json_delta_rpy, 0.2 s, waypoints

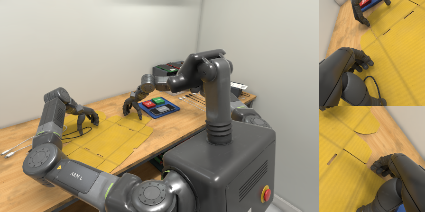R 657 -100 841, -7 -3 -100, 94 33 -7, 84, tips 14 -3 125, 21 97 126, 4 96 125, -13 96 122, -28 97 106. L 674 137 853, 0 -1 -100, -31 95 -1, 74, tips 15 -2 124, 21 -91 125, 4 -91 125, -12 -92 122, -27 -93 108. Base. Camera -113 388 1384, 66 -58 -47, -65 -76 3

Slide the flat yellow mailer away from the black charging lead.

{"right": {"position": {"x": -0.7, "y": 0.1, "z": -2.3}, "rotation": {"roll": 0.6, "pitch": -0.8, "yaw": 0.0}, "thumb": {"thumb_x": 0.1, "thumb_y": 0.1, "thumb_z": 0.0}, "index": {"index_x": -0.1, "index_y": 0.1, "index_z": 0.0}, "middle": {"middle_x": 0.1, "middle_y": 0.2, "middle_z": 0.0}, "ring": {"ring_x": 0.1, "ring_y": 0.2, "ring_z": 0.0}, "little": {"little_x": 0.1, "little_y": 0.2, "little_z": 0.1}}, "left": {"position": {"x": 0.4, "y": -0.2, "z": -5.9}, "rotation": {"roll": 0.1, "pitch": 0.0, "yaw": 0.1}, "thumb": {"thumb_x": 0.1, "thumb_y": -0.7, "thumb_z": 0.0}, "index": {"index_x": -0.1, "index_y": 0.1, "index_z": -0.1}, "middle": {"middle_x": 0.0, "middle_y": -0.2, "middle_z": 0.0}, "ring": {"ring_x": 0.1, "ring_y": 0.1, "ring_z": -0.1}, "little": {"little_x": 0.3, "little_y": 0.2, "little_z": 0.1}}, "base": {"forward": 0.1, "left": -0.2, "turn_left": 0.0}}
